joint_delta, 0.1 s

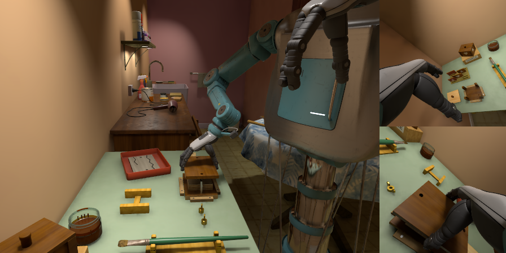R joints 28 53 -78 120 0 -78 103, 339 -243 883, 0 4 -100, 92 -40 -1, 96, tips 15 -14 122, 22 112 120, 5 110 124. L joints 68 51 -39 124 60 -106 53, 445 247 1254, 0 0 -100, -100 0 0, 96, tips 15 12 123, 21 -106 124, 4 -106 125. Torso joints 452. Base. Camera 766 469 1279, -46 -85 -28, -88 47 1

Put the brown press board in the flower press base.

R498498499494496503501499t498516503i499485505m500487502 B500500500
